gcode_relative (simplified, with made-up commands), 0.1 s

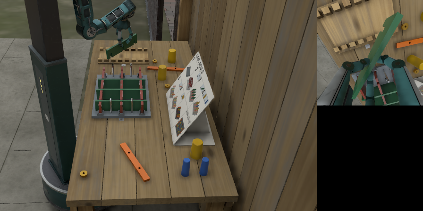R 361 84 165, 8 0 -100, 20 -98 2, 28, tips 0 -9 153, 20 12 153, -30 17 152. Base. Camera -591 -1558 1054, 49 65 -58, 82 -58 5

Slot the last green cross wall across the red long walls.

G91 G1 X-10.3 Y-26.2 Z3.9 A-0.2 B0.3 C-7.5 S13.2
M100 (thumb) 0.0 -11.1 5.7
M100 (index) 7.0 4.0 2.0
M100 (middle) -4.7 2.8 1.8
